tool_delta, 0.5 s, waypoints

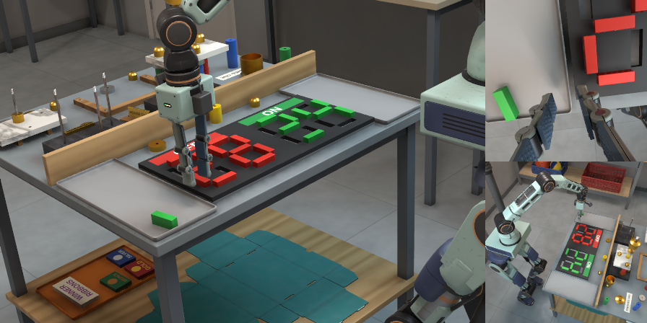R -145 674 1378, 1 100 0, 63 -1 77, 30. Base. Camera 750, -4 43 90, 100 8 0

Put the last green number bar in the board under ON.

R499410507501500494500 B500500500
